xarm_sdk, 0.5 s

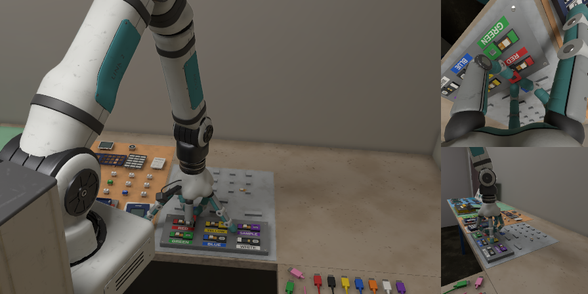R 482 -3 24, 1 0 -100, 93 36 1, 19, tips 0 -17 133, 106 -34 135, 10 14 133, -10 14 133, -104 -34 137. Base. Camera -356 -451 822, 77 35 -53, 44 -90 4
arm.set_servo_cartesian([481.6, -3.2, 23.6, 179.6, 0.0, 111.1])
arm.set_gripper_position(103)
arm.move_thumb(0.0, -17.4, 132.8)
arm.move_index(105.7, -34.1, 135.4)
arm.move_middle(10.5, 14.4, 132.5)
arm.move_ring(-10.5, 14.1, 132.9)
arm.move_little(-104.4, -33.8, 136.5)
base.move(0.0, 0.0, 0.0)

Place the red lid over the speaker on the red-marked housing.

arm.set_servo_cartesian([474.9, -5.3, 22.7, 180.0, -0.3, 112.2])
arm.set_gripper_position(86)
arm.move_thumb(0.0, -16.2, 131.6)
arm.move_index(105.6, -34.0, 135.5)
arm.move_middle(9.5, 13.3, 131.4)
arm.move_ring(-9.3, 12.4, 131.6)
arm.move_little(-108.5, -35.2, 132.3)
base.move(0.0, -0.1, 0.0)
